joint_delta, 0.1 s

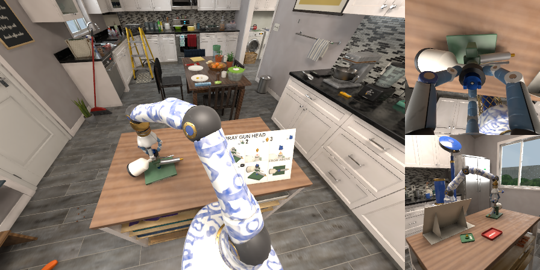R joints -20 38 26 79 -17 67 158, 491 317 178, 0 0 -100, -35 -94 0, 43, tips 0 -30 146, 26 15 147, -25 15 146. Torso joints 578. Base. Head -10 45. Camera 20 137 745, 70 -12 -71, -17 -98 0

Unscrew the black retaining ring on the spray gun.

R500499500501500500500484t500528487i467481479m532482480 B500500500
